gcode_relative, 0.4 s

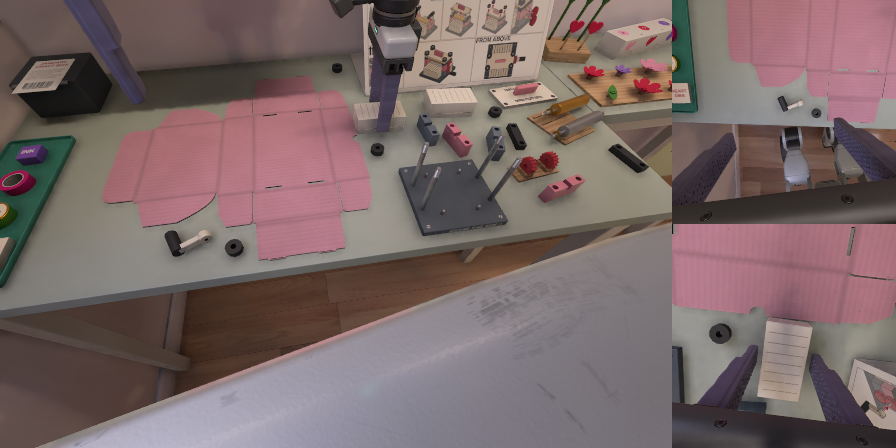R 579 -273 27, 0 0 -100, 98 -22 0, 68. L 419 135 245, 0 0 -100, 0 -100 0, 128. Base. Head -19 57. Camera 136 -23 387, 51 -18 -84, -33 -94 0

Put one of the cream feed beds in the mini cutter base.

T1 G91 G1 X0.0 Y0.0 Z0.0 A0.0 B0.0 C0.0 S27.6
